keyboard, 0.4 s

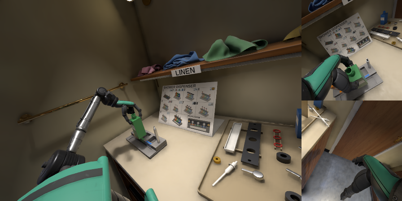R 370 345 -166, 0 100 0, 91 0 41, 96, tips 15 -12 123, 21 106 124, 4 106 125, -13 107 122, -28 104 102. L -160 245 578, 14 97 -17, -82 2 -57, 45, tips 15 -17 124, 24 -76 125, 6 -76 125, -10 -42 56, -22 -42 50. Base. Head 67 9. Camera 439, -8 27 96, 96 27 0

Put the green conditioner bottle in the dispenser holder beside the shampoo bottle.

L> d11 f34 w55 q2 x15
